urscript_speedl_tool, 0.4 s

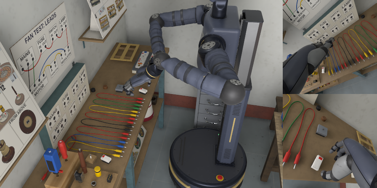R -25 1083 1454, 1 100 0, -85 1 53, 38, tips 15 11 125, 15 83 126, 7 44 75, -10 40 66, -21 39 59. L -38 879 1100, 0 100 0, 98 0 -19, 0, tips 64 -96 80, 23 -80 105, 5 -84 111, -13 -78 106, -31 -69 91. Base. Camera 1947, -2 63 78, 100 3 0

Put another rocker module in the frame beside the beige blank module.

speedl(in_tool([0.035, -0.010, 0.035, -0.01, 0.01, 0.03]), a=5) # right
rq_move(153) # right
set_thumb([0.000, 0.000, 0.000]) # right
set_index([0.000, 0.000, 0.000]) # right
set_middle([0.000, 0.000, 0.000]) # right
set_ring([0.000, 0.000, 0.000]) # right
set_little([0.000, 0.000, 0.000]) # right
speedl(in_tool([0.000, 0.000, 0.000, 0.00, 0.00, 0.00]), a=5) # left
rq_move(255) # left
set_thumb([0.000, 0.000, 0.000]) # left
set_index([0.000, 0.000, 0.000]) # left
set_middle([0.000, 0.000, 0.000]) # left
set_ring([0.000, 0.000, 0.000]) # left
set_little([0.000, 0.000, 0.000]) # left
set_base([0.000, 0.000, 0.000])
